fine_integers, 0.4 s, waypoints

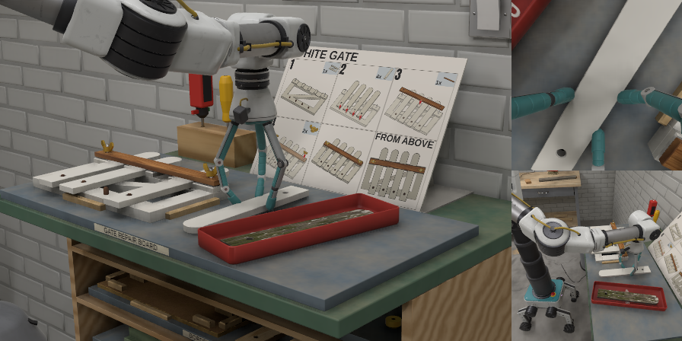R 644 -185 36, 0 0 -100, -16 99 0, 51, tips 0 -34 200, 26 17 200, -26 17 199. Base. Camera -217 -1366 478, 57 78 -26, 80 -60 -3
64354,-18529,3623,2441,-31310,-55,5130,0,-3431,20046,2583,1718,20013,-2570,1701,19916,0,0,0

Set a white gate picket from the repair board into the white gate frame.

62616,-17104,10889,6051,-30799,37,3681,0,-1145,19536,1886,8,19690,-1902,20,19586,19,7,2
